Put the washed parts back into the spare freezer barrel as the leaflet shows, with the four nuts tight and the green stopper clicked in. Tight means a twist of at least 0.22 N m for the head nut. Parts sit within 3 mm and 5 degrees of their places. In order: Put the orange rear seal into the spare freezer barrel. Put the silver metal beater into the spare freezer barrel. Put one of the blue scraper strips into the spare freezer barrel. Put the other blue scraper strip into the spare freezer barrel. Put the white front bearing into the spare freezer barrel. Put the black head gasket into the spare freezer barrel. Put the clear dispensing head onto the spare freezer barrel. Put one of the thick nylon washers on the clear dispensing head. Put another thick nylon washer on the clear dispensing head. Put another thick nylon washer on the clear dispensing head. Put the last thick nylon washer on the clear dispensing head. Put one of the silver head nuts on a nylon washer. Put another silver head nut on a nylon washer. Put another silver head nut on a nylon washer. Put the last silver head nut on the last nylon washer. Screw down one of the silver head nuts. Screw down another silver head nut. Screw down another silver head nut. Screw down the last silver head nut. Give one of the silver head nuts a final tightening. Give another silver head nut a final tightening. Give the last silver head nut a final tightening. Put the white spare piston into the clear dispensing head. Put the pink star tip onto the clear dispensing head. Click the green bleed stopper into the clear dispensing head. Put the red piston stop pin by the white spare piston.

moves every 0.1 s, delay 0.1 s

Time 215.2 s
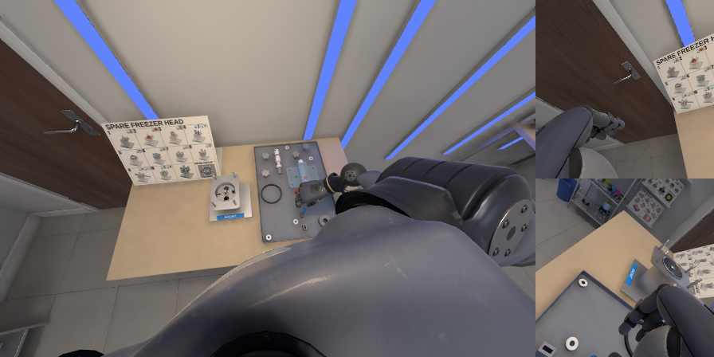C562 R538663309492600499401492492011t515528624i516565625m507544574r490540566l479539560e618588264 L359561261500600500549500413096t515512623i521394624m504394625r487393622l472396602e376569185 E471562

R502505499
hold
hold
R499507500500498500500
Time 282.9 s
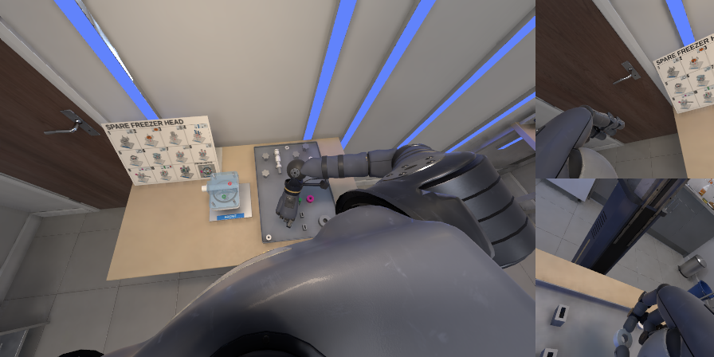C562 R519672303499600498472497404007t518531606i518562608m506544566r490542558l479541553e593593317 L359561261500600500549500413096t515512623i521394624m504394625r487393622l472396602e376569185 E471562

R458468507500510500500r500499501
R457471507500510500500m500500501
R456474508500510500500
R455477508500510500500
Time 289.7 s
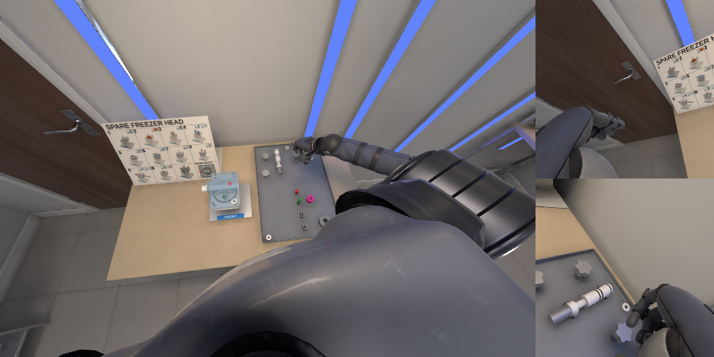C562 R541667372499600502461497592018t517523606i517570608m506543574r490540566l478539560e608593296 L359561261500600500549500413096t515512623i521394624m504394625r487393622l472396602e376569185 E471562

R529525524500527500500
R528526524500527499500e476529491
R526528522500526499500e472528495
R523531520500526499500e467529496
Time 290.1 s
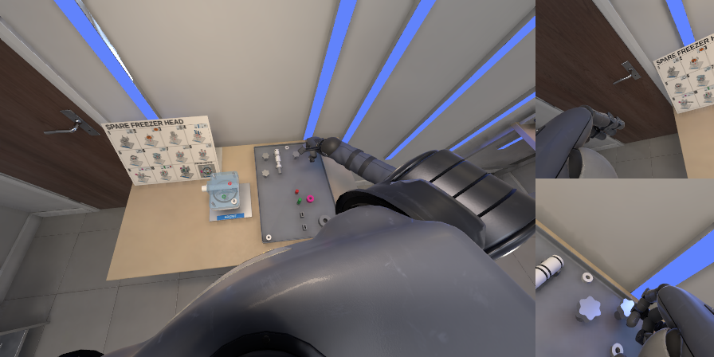C562 R554678382499600502499498600018t517523606i517570608m506543574r490540566l478539560e599605292 L359561261500600500549500413096t515512623i521394624m504394625r487393622l472396602e376569185 E471562

R516532514500523499500e466526498
R508529508501517499500
R502521503501511499500
R499510500500505500500
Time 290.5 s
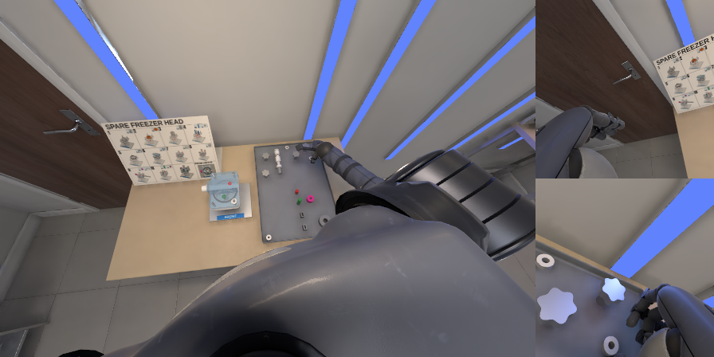C562 R558688385501600503521497598018t517523606i517570608m506543574r490540566l478539560e587614291 L359560261500600500549500413096t515512623i521394624m504394625r487393622l472396602e376569184 E471562

hold
hold
R499506500
R499512499t500503500i500498500
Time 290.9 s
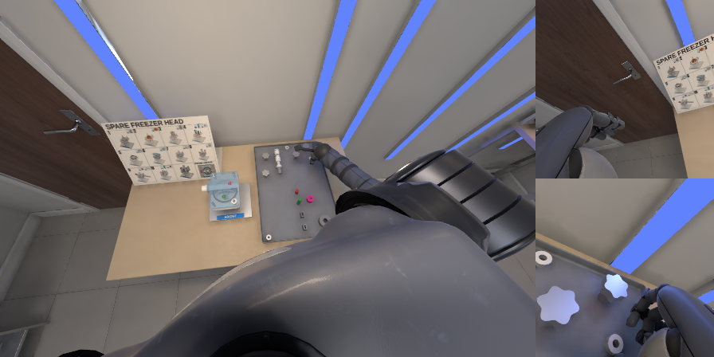C562 R557690385500600503522497597018t517523606i517570608m506543574r490540566l478539560e585614291 L359560261500600500549500413096t515512623i521394624m504394625r487393622l472396602e376569185 E471562

R499513499t500502500i500497499m500500499l501501499
R500511500t500502500i500498500m500501500l501500500
R500506500i500498500
Ri500500501
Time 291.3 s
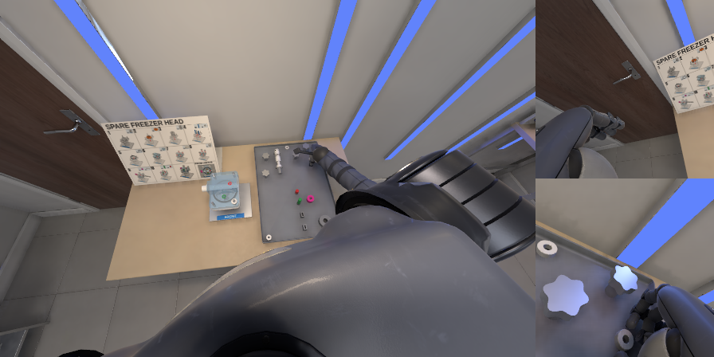C562 R557694385500600503522497597015t517525606i517568608m506544574r490540566l479539560e583615292 L359561261500600500549500413096t515512623i521394624m504394625r487393622l472396602e376569185 E471562

Rt500501500i500498499
Rt501504499i501495498m500500497r500500497l500500498
Rl501500497
Rt501504499i501496499m500500497r500500497
Rt500503500i500497500m500500497r500500497l501501497
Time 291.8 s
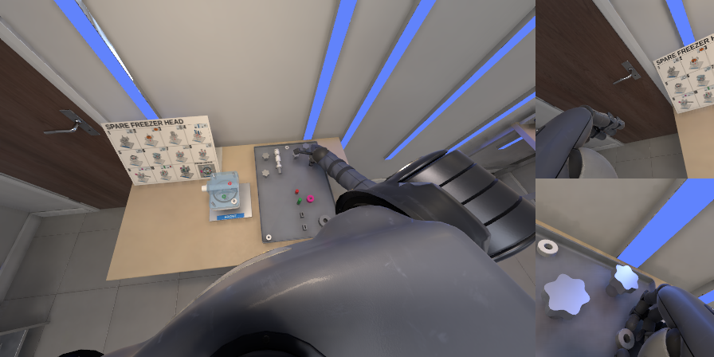C562 R557695385500600503522497597010t517529605i518564606m506544571r490540564l479539557e583615292 L359561261500600500549500413096t515512623i521394624m504394625r487393622l472396602e376569185 E471562

Rm500500497r500500497
Rt500503500i500497500m500500497r500500497l500500498
R500499500i501497499m500500497r500500497l500500498
R500494500500499500500m500500497l500500498
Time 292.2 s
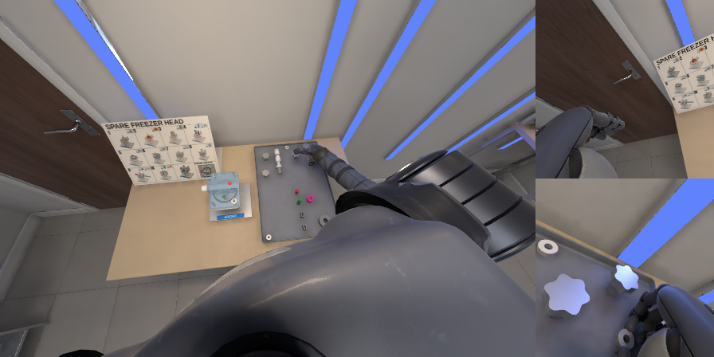C562 R557694385500600503522497597007t517530606i518562607m506544567r490540560l479539554e583615292 L359561261500600500549500413096t515512623i521394624m504394625r487393622l472396602e376569185 E471562

R500486500500497500500t501503499i501497499m500500497r500501498l500501498
R497477498500493500500m500501498
R492471494500489500500r499502499l500501500
R484466488500486500500t500502499m500500501
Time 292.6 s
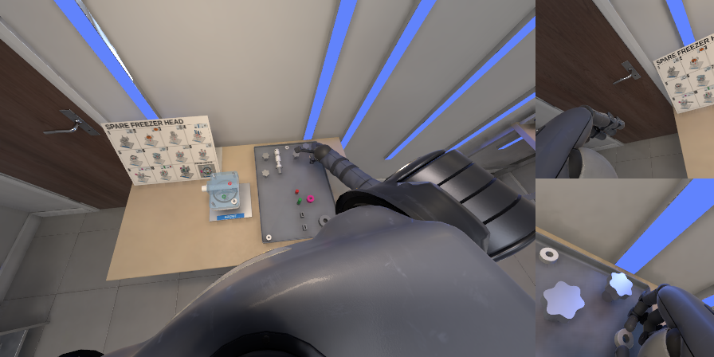C562 R556687384501600503515497599007t518531606i519563607m506544565r491541558l479540553e590612290 L359561261500600500549500413096t515512623i521394624m504394625r487393622l472396602e376569184 E471562

R477464484500483500500r499501501
R471466481500482500500
R467469478499482500500m500500501r500500501e520482504
R465472476499482500500l500500501
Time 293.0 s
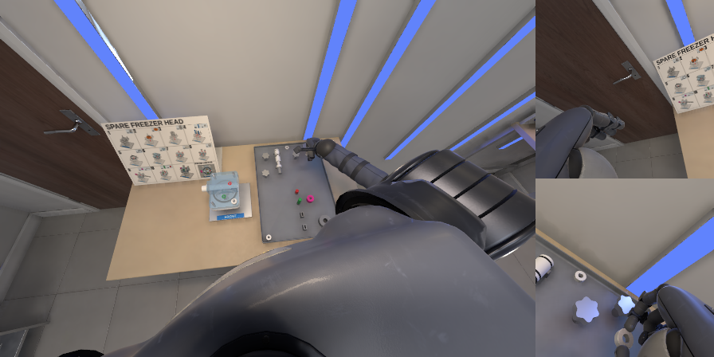C562 R544670375500600503486497599007t518531606i519563607m506544566r490542559l479541553e600605291 L359560261500600500549500413096t515512623i521394624m504394625r487393622l472396602e376569185 E471562

R464475476499481501500
R463477475499481501500
R463478475500482500500
R462480474500482500500
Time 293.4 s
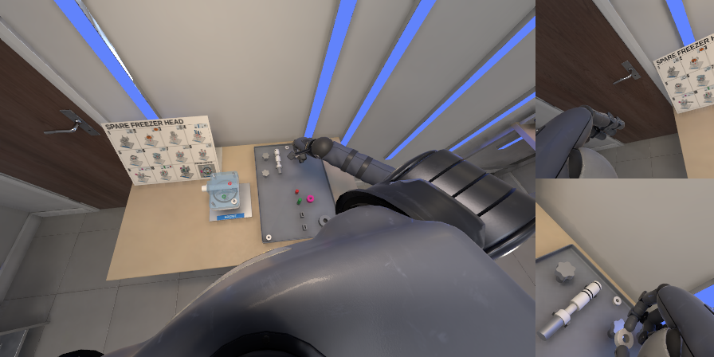C562 R530661365499600503462497593007t518531606i519563607m506544566r490542559l478541554e603601293 L359561261500600500549500413096t515512623i521394624m504394625r487393622l472396602e376569185 E471562

R461482474500482501500
R461483474499482501500
R461484473499481500500
R460485473500481500500
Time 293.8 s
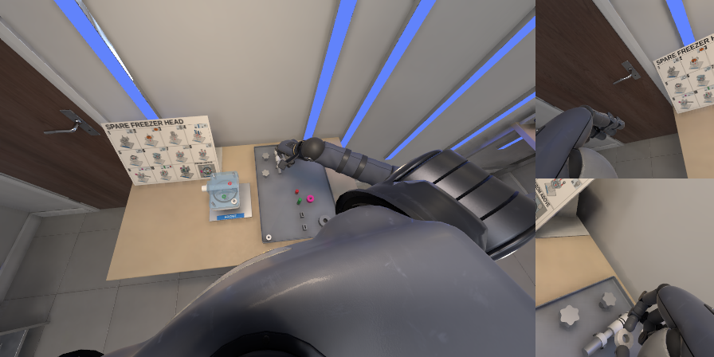C562 R513653354499600502439497579007t518531606i519563607m506544566r490542559l478541554e600601298 L359561261500600500549500413096t515512623i521394624m504394625r487393622l472396602e376569185 E471562

R460486473500482501500
R460487473499482500500
R459488473499482500500
R459489473500482501500
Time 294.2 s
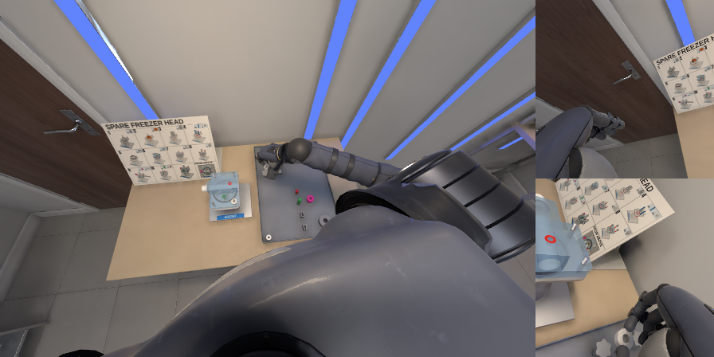C562 R493647340499600502417498556007t518531606i519563607m506544566r490542559l478541554e591605304 L359561261500600500549500413096t515512623i521394624m504394625r487393622l472396602e376569185 E471562

R459490472500482501500
R459491472499482500500
R459492472500482500500
R459494472500482501500
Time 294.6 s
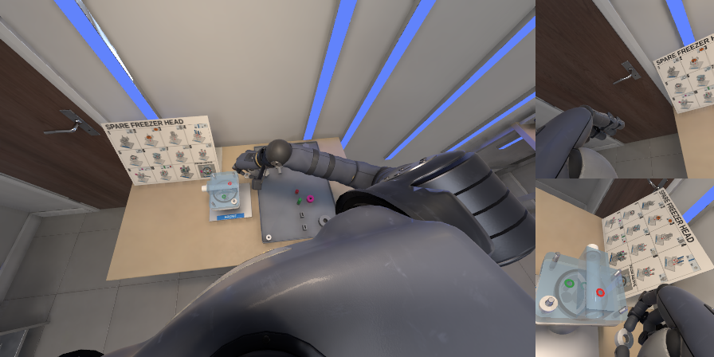C562 R477643329498600501406498534007t518531606i519563607m506544566r490542559l478541554e577610310 L359561261500600500549500413096t515512623i521394624m504394625r487393622l472396602e376569185 E471562

R459496472499482500500
R459499472499482500500
R460502472500482500500
R464510475500483501500
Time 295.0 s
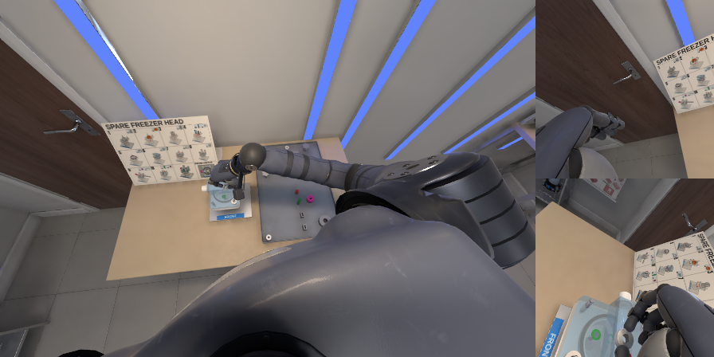C562 R459642316498600500400498507007t518531606i519563607m506544566r490542559l478541554e559613313 L359561261500600500549500413096t515512623i521394624m504394625r487393622l472396602e376569185 E471562

R470517480500485501500
R483522488500490501500
R495522496
R501514500499499500500
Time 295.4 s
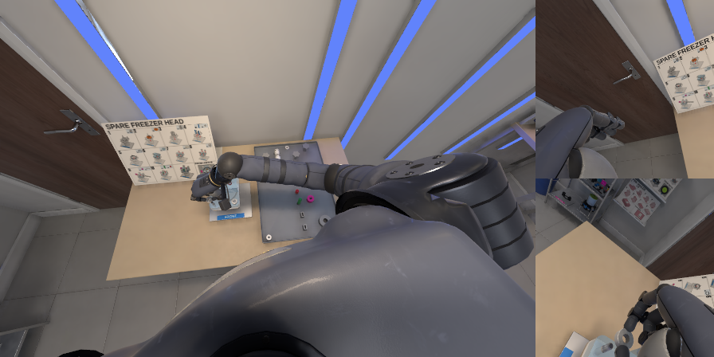C562 R448650309498600500401498488007t518531606i519563607m506544566r490542559l478541554e552614313 L359561261500600500549500413096t515512623i521394624m504394625r487393622l472396602e376569185 E471562

hold
hold
hold
R501500501501501500500
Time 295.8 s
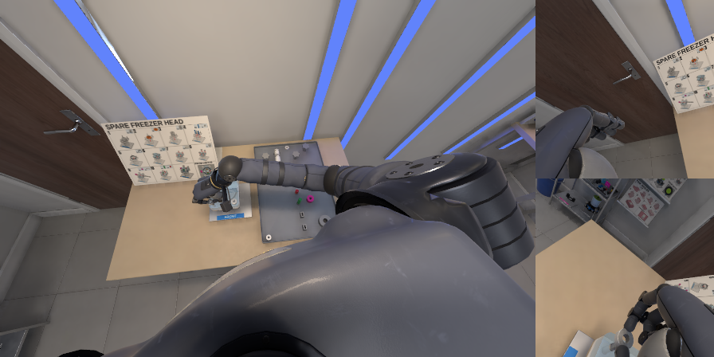C562 R448652309498600499401498488007t518531606i519563607m506544566r490542559l478541554e552614312 L359561261500600500549500413096t515512623i521394624m504394625r487393622l472396602e376569185 E471562

R502500502502500500500
R502499502
hold
R501500500
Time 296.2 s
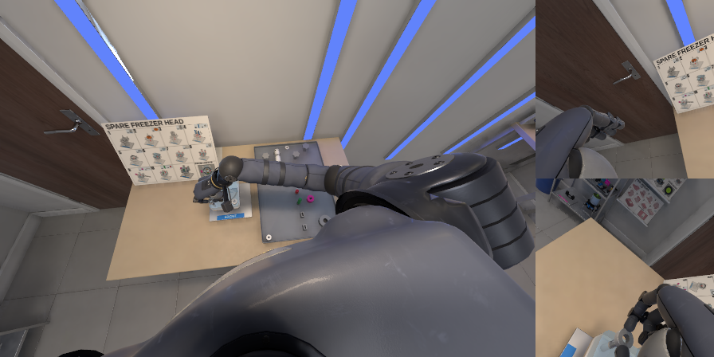C562 R449652310498600501401498488007t518531606i519563607m506544566r490542559l478541554e552614313 L359561261500600500549500413096t515512623i521394624m504394625r487393622l472396602e376569185 E471562

hold
hold
R500501500
R500502499500500499500
R500503499
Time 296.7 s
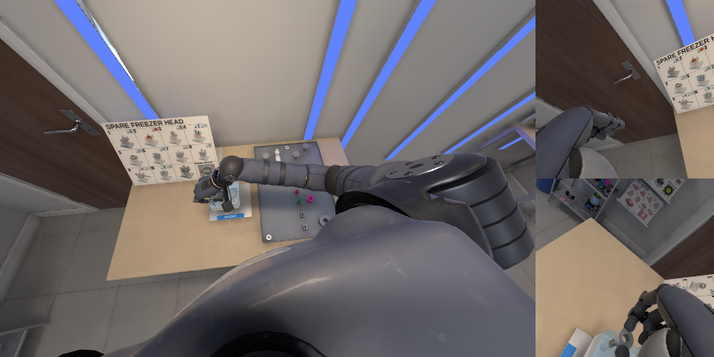C562 R449652310498600501401499488007t518531606i519563607m506544566r490542559l478541554e552614313 L359561261500600500549500413096t515512623i521394624m504394625r487393622l472396602e376569185 E471562

R500504500
R500505500
R500505500
R500504500
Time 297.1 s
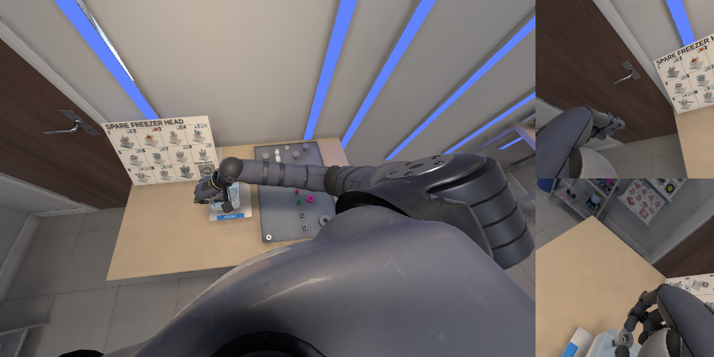C562 R449654310499600501401499488007t518531606i519563607m506544566r490542559l478541554e552614312 L359561261500600500549500413096t515512623i521394624m504394625r487393622l472396602e376569185 E471562

R501504500
hold
R500501500
hold
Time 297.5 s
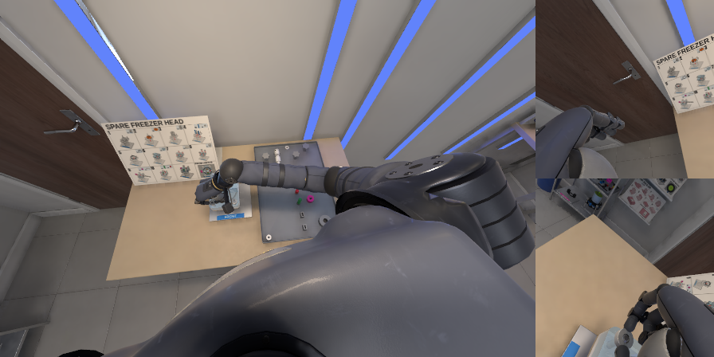C562 R449656309499600501401499488007t518531606i519563607m506544566r490542559l478541554e552614312 L359561261500600500549500413096t515512623i521394624m504394625r487393622l472396602e376569185 E471562

hold
Rt500501500i500498500
Ri500499500
Rt500499500i500501500
Rt500498500i500502500
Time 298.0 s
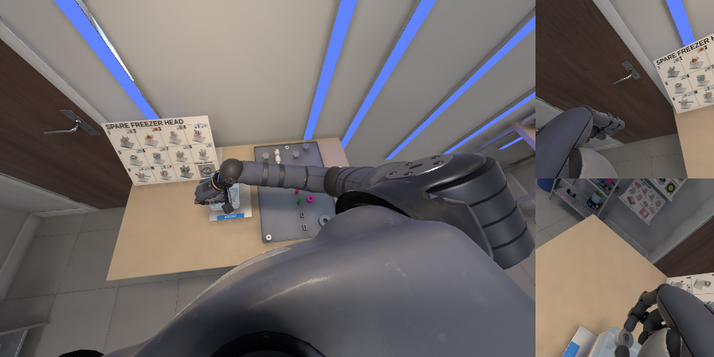C562 R449656310499600501401499488008t518531607i518563608m506544566r490542559l478541554e552614312 L359561261500600500549500413096t515512623i521394624m504394625r487393622l472396602e376569185 E471562

Rt500496501i500503499
Rt500495500i500504499
Rt499495500i499504500m500499504r500500502l500499502
Rt499497499m500499505r500500503l501498503
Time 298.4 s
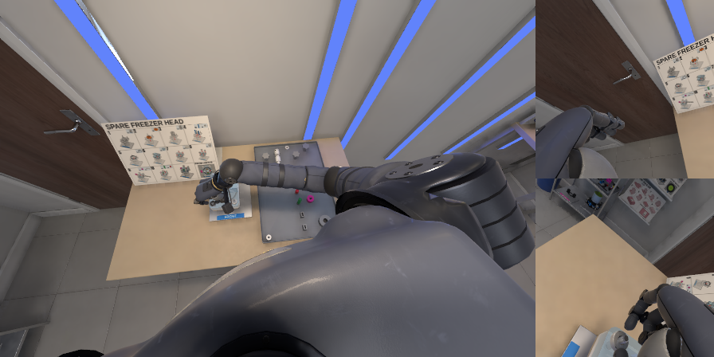C562 R449655310499600501401499488015t518525607i518567607m506544567r490542560l478541554e552614312 L359561261500600500549500413096t515512623i521394624m504394625r487393622l472396602e376569185 E471562

Ri499502501m500500506r500501503
Rm500500504r500500502l501499503
Rm500500503r500500502
Rr500500502
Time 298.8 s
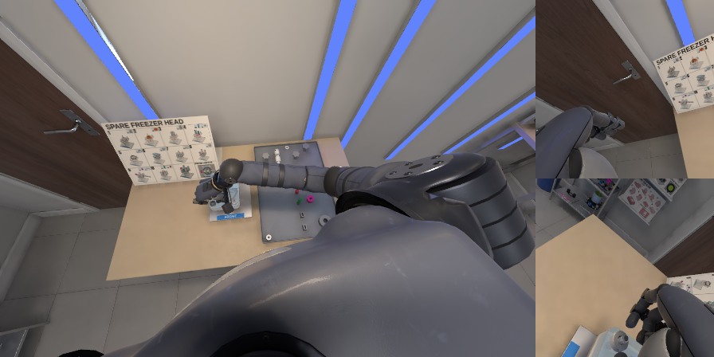C562 R449655310499600501401499488017t517524606i517569608m506543573r490542563l479539558e552614312 L359561261500600500549500413096t515512623i521394624m504394625r487393622l472396602e376569185 E471562

Rr500500502l500500501
R500498500l500500501
R501488500r500499501
R502477502t500499500i500501500
R508471509501501500500r500499501
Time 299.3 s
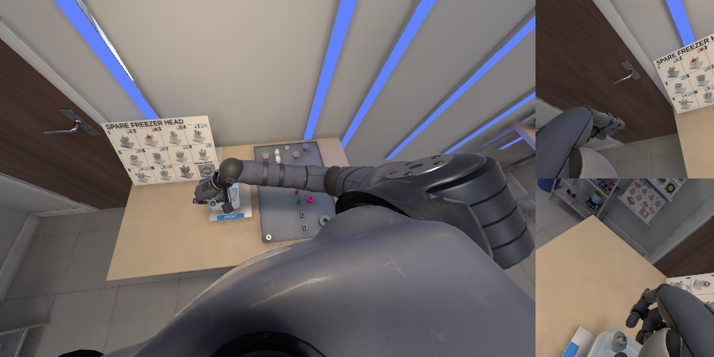C562 R449650310499600501401499488017t517524606i517570608m506543574r490541565l479539559e552614313 L359561261500600500549500413096t515512623i521394624m504394625r487393622l472396602e376569185 E471562

R516470519502502500500r500499501
R525478529503503500500
R530489536503503500500
R533498539504502500500
